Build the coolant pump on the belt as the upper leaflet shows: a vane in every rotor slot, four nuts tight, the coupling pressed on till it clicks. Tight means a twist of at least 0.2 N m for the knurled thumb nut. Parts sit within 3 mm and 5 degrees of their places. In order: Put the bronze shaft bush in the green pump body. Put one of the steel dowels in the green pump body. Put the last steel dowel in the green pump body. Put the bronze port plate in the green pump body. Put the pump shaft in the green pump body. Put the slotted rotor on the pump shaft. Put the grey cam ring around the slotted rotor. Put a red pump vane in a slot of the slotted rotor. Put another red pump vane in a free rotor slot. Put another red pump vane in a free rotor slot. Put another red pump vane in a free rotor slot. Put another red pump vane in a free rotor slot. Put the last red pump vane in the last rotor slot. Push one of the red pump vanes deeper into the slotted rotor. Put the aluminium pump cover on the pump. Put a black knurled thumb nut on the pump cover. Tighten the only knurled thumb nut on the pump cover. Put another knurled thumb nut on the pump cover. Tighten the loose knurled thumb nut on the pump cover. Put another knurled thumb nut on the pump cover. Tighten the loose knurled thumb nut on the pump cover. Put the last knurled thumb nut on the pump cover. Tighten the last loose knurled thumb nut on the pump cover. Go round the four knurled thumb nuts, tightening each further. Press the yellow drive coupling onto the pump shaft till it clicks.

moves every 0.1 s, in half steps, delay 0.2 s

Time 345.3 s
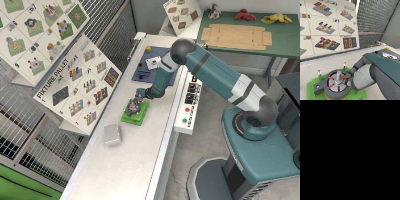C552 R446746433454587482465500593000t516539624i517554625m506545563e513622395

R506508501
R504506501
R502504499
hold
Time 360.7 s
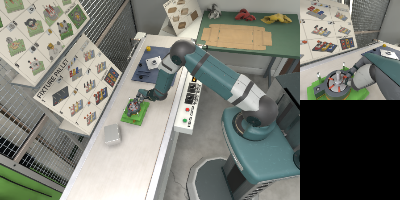C552 R446748433445582484471500596000t516540624i517555625m507545562e513625396

hold
R500502500
R498502501
R497500503
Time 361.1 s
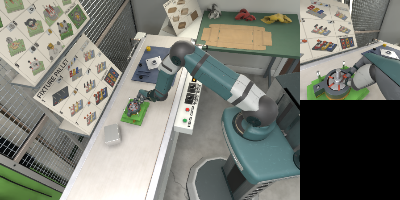C552 R447748433445582484471500596000t516540624i517555625m507545562e512625396

hold
hold
R502500499
R503502497
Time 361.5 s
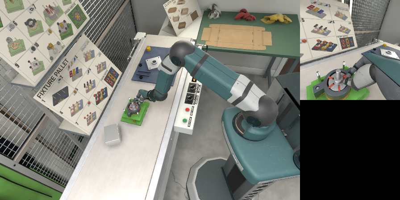C552 R446748433445582484471500596000t516540624i517555625m507545562e512625396

hold
hold
R499500504
R499500506
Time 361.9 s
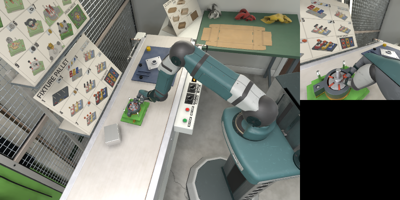C552 R447748433445582484471500596000t516540624i517555625m507545562e512625396

hold
R500500500
hold
R500502498
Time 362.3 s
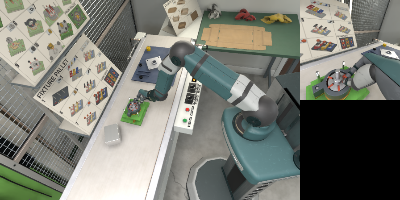C552 R446749433445582484471500596000t516540624i517555625m507545562e512625396

hold
hold
R500502500
hold
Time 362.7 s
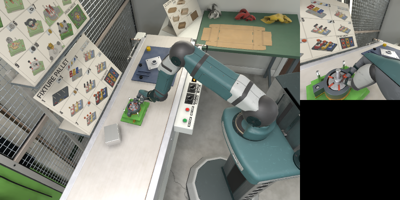C552 R446749433445582484471500596000t516540624i517555625m507545562e512626396

hold
hold
R500504498500502502500
R499508496499504506500
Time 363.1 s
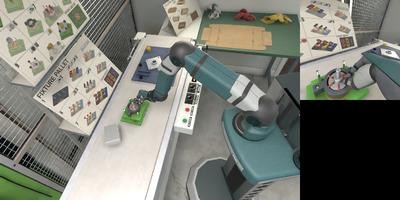C552 R446749433445582484471500596000t516540624i517555625m507545562e512626396

R501508496497508512500
R503504495496510516500
R503502495495512519500
R503502497495512521500
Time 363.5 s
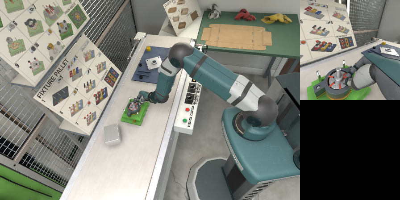C552 R446750433440578484475500597000t516540624i517555625m507545562e511628396

R503504497496510518500
R502502499497506512500
R501502496499504506500
hold
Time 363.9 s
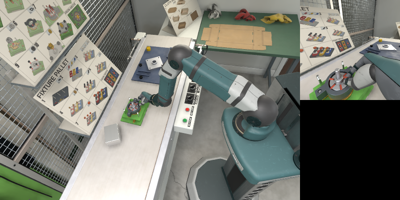C552 R447750432429569487482500598000t515540624i517555625m507545562e510631397

R500504498
hold
hold
R500502500499498494500
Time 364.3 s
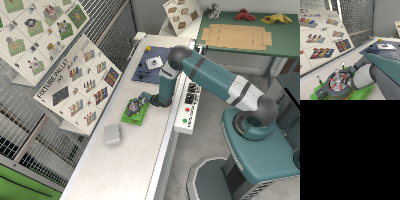C552 R447750432428568487482500598000t515540624i517555625m506545562e510631397

R498502501501494486500
R495500505505490481500
R492498506505486477500t503509497i500493497
R492496508508484475500i501493497
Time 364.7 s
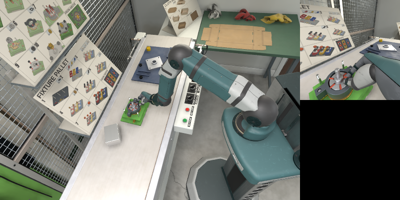C552 R446750432435574486478500598000t516540624i517555625m507545562e511629397

R492496508508482475500t503510497i501492497
R492496508508482475500i502491497
R492496508507482477500
R492498506509480479500t502511496i501491497
